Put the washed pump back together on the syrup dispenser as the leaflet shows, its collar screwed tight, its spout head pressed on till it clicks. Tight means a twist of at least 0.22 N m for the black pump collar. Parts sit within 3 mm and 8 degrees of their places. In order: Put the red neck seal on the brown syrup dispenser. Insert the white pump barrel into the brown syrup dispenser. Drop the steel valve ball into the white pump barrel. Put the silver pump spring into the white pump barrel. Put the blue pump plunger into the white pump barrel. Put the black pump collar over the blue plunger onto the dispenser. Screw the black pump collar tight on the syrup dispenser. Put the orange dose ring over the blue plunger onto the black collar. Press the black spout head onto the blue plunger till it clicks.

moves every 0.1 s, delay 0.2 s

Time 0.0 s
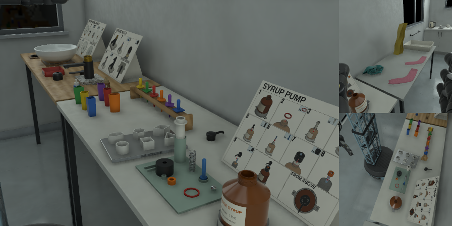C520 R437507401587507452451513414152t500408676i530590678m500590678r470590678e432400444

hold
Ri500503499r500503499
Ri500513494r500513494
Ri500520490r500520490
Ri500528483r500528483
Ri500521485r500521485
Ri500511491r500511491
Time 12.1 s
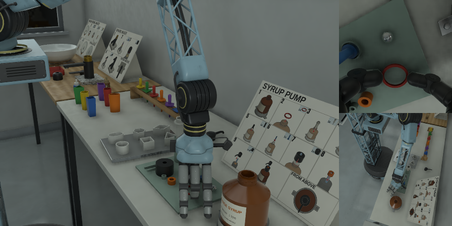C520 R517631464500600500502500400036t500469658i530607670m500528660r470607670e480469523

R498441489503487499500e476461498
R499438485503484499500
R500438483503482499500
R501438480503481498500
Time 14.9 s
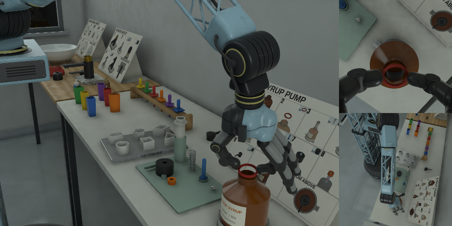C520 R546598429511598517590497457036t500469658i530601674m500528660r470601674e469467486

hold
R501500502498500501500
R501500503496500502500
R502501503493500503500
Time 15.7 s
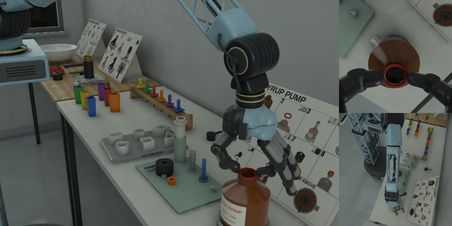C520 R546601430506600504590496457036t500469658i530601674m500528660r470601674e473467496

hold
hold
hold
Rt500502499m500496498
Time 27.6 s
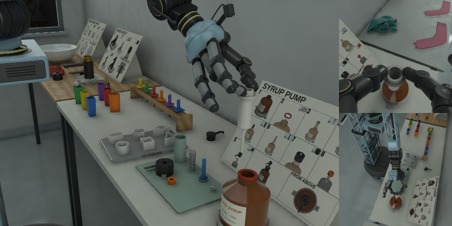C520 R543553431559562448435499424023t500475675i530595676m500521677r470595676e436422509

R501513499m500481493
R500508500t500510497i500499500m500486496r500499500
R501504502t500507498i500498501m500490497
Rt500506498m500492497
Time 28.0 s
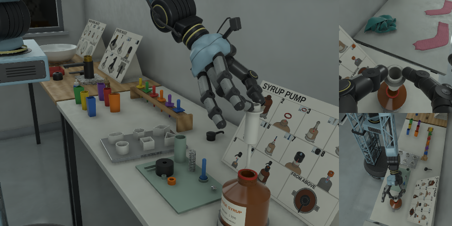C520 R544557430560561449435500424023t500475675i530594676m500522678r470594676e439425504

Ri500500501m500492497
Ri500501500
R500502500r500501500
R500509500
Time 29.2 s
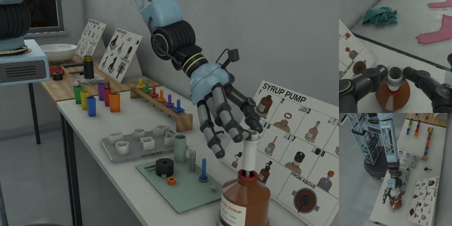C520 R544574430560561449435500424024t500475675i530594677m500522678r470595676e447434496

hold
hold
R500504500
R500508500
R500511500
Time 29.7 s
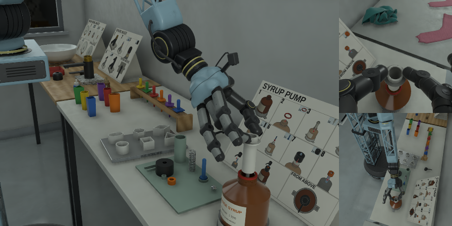C520 R544575430560561449435500424024t500475675i530594677m500522678r470595676e447435495

R500512500
R499518500
R500525500
R500529500
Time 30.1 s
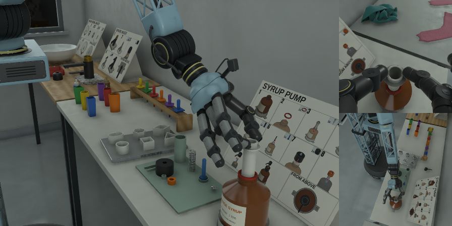C520 R544581430560561449435500424024t500475675i530594677m500522678r470595676e450439493

R500529500
R500522500
R500514500
R500508501
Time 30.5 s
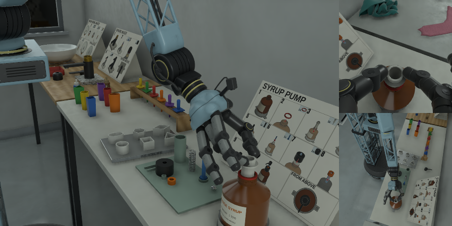C520 R544592430560561449435500424024t500475675i530594677m500522678r470595676e455446489

R500505501
R500503500
hold
R499500500
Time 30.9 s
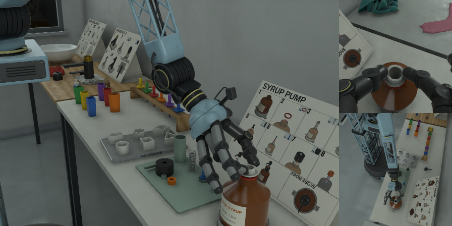C520 R544595430560561449435500424024t500475675i530594677m500522678r470595676e457448488

hold
hold
hold
Rt500503499m500496499
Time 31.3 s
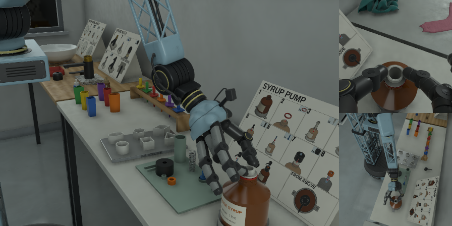C520 R544595430560561449435500424024t500475675i530594677m500522678r470595676e457448488

Rt500499500m500499500
Rm500501500
Rt500499500
Rt500499500m500501500
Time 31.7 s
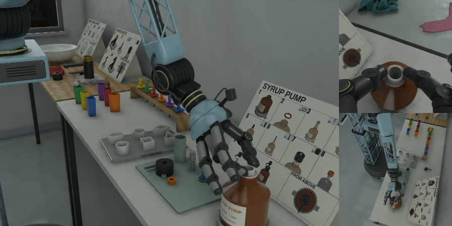C520 R544595430560561449435500424027t500474676i530594677m500524678r470595676e457448488

Rm500501500
Rt500495500i500502499m500505500r500502499
Rt500494500i500516491m500506500r500515492
Ri500520488r500517491
Ri500520487r500516490
Ri500515489r500515489
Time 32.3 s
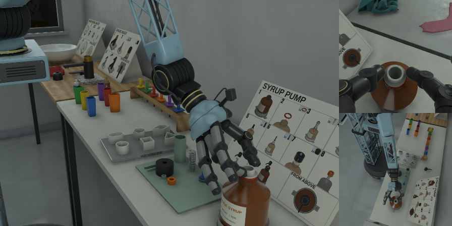C520 R544595430560561449435500424038t500468676i530607670m500529678r470606670e457448488

Ri500511492r500513490
R497496502
R493488506i500503497r500505496
R490482510i500501499
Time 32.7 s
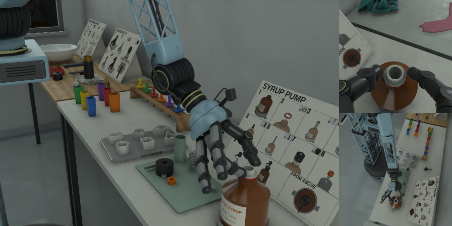C520 R544595430560561449435500424040t500467676i530624658m500530678r470622659e456448488

R489481510
R491486508
R494490505
R497494503
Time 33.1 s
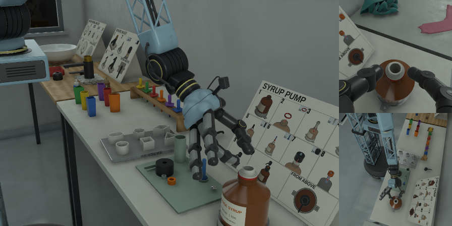C520 R539588434560561449435500424040t500467676i530625657m500530678r470624657e452441491

hold
hold
hold
Rt500497501m500503501
Rt500483505m500518504
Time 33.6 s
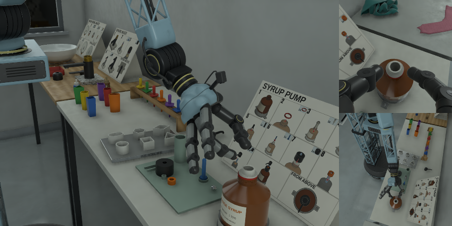C520 R539586435560561449435500424040t500467676i530625657m500530678r470624657e451440492

Rt500461506m500539505
Rt500448500m500551500
Rm500542495
Rt500476495
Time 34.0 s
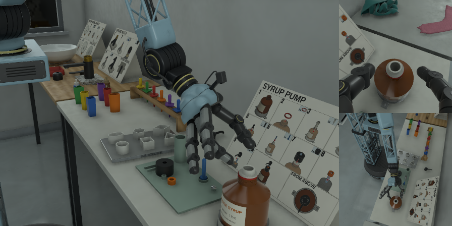C520 R539587435560561449435500424109t500435682i530625657m500567684r470624657e451440492

Rt500485495
hold
Rt500495498
R499500502501500501500t500502499m500496500
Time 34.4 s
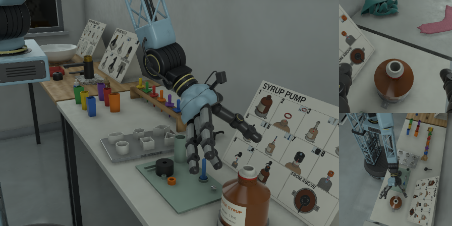C520 R539587435560561449435500424152t500409677i530625657m500590678r470624657e451440492

R497501506502500502500t500507500m500493500
R496502509503500502500t500509500m500490500
R497504510503500502500t500510500m500490500
R498506510504499503500t500510500m500490500
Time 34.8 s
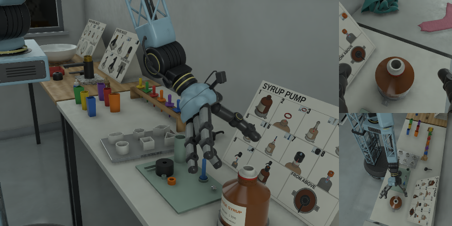C520 R538587437559564450435500424145t500414676i530625657m500582678r470624657e450439493

R498506510505499503500t500508500m500490500
R497506509505499503500t500507500m500490500
R497506509505499503500t500506499m500489500
R499507509505499504500t500506499m500489500
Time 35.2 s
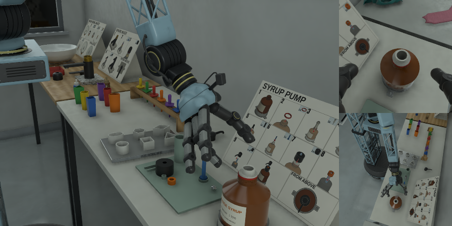C520 R537590441557569455436503423122t500425677i530625657m500570678r470624657e450438493

R499506509506499504500t500507499m500489500
R498506509506499504500t500508500m500489500
R498506508506499504500t500509500m500489500
R499507509506498504500t500509500m500488497
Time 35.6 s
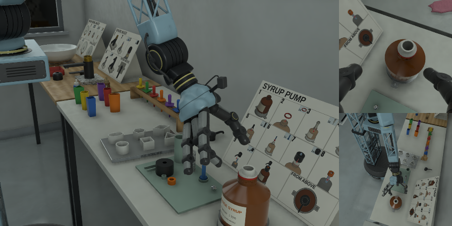C520 R536593445554575461437505423100t500432676i530625657m500556678r470624657e449438493

R499508509506498505500t500509500m500488492
R498508508506498505500t500509500m500489487
R499507508506498505500t500509500m500490485
R499507508506498505500t500509500m500491490
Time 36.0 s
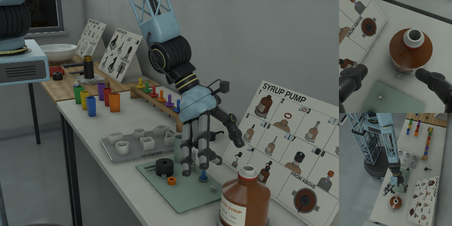C520 R535596449549581469438508422074t500442676i530625657m500540670r470624657e449438492

R499508508506498505500t500510495m500490495
R499508508505498505500t500511490m500490499
R498508508505498506500t500511486m500494500
R499508508505498506500t500510486m500496500
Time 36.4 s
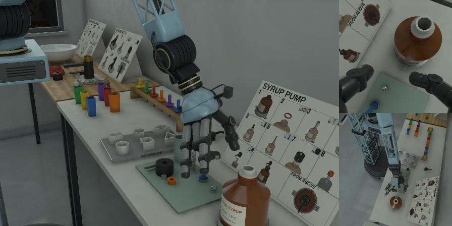C520 R535600453543587478440510421046t500457670i530625657m500526660r470624657e450440492

R499508508505498506500t500510491
R499509507504498506500t500508496
R499508507504498506500t500507499
R499508508504498506500t500505500
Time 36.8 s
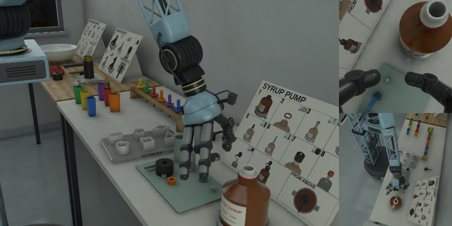C520 R534603456537591484441510420033t500468658i530625657m500524660r470624657e453441494

R499509508504498506500
R499509507503498506500t500504499i500498501m500496498r500499501
R499509508503498507500t500501500i500500499m500499500r500501500
R500509507502498507500i500501500m500498499
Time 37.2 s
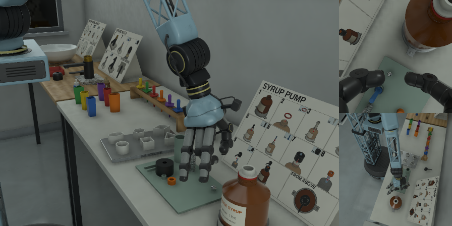C520 R533607459530595490443509419028t500472658i530624658m500523660r470624657e457444497

R500510507502498506500t500501501i500502499m500502501
R499510506502498506500t500501500
R499509506502498506500
R499510506502499506500
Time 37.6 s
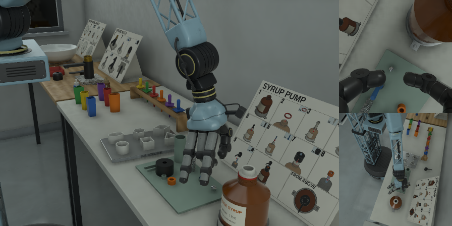C520 R533611462521598494444507417026t500473658i530626656m500523660r470624658e462448501

R500511506502499506500
R500511505501499506500
R500510504501498506500
R500511505501499505500
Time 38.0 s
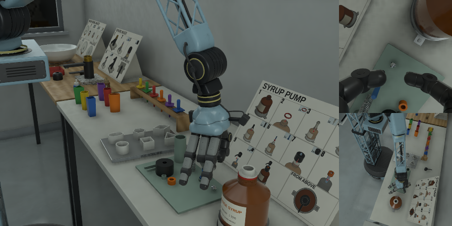C520 R533616464513599497445504416027t500474658i530625657m500524660r470624658e467453504

R500511504501499505500
R499512504501499505500
R501511503501499504500
R500512502501499504500
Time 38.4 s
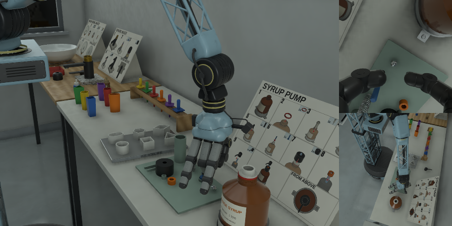C520 R533620466505600499447502415027t500474658i530625657m500524660r470624658e471458506

R500512501501499503500
R500511501500500502500
R500508500500500501500
R500504500
